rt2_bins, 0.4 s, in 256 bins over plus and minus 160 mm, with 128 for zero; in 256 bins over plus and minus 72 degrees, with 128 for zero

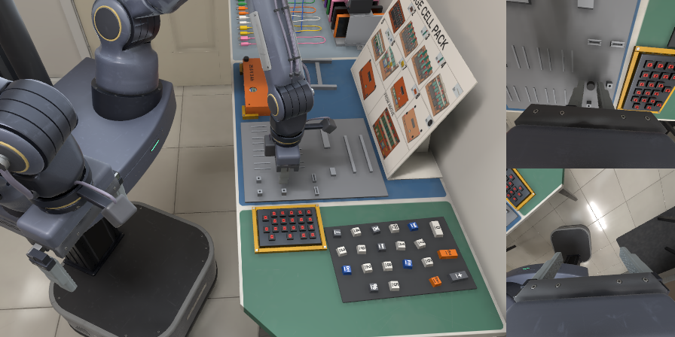R 327 -263 277, 0 0 -100, 0 -100 0, 110. L 459 142 34, 0 0 -100, 45 -90 0, 24. Base. Camera 629 -432 777, -25 58 -77, 92 40 1

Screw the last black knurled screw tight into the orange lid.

0 128 128 128 128 128 128 0 128 128 128 128 128 128 254 128 128 128
